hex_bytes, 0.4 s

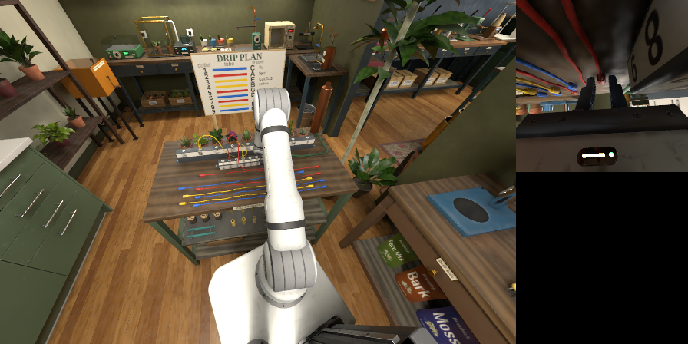R 184 702 672, 76 64 10, -13 0 99, 20. Base. Head -26 49. Camera 719, 0 75 66, 100 0 0

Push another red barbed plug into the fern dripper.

81880281D801810804FF9800800800800800
